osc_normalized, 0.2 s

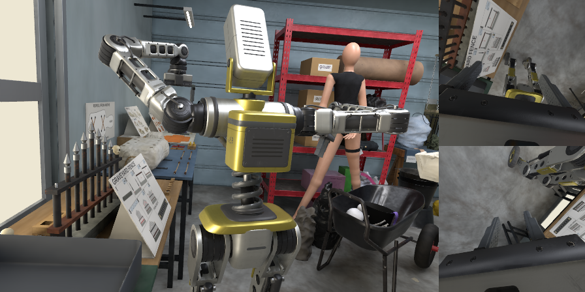R 235 -435 330, -3 32 -95, -55 78 28, 45. L 358 188 505, 0 0 -100, 0 -100 0, 110. Base. Camera -786 332 541, 94 -28 -17, -27 -96 7

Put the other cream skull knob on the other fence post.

[0.000, 0.000, 0.000, 0.000, 0.000, 0.000, 0.18, -0.002, 0.007, -0.001, 0.000, 0.000, 0.000, -1.00, 0.001, 0.000, 0.176]
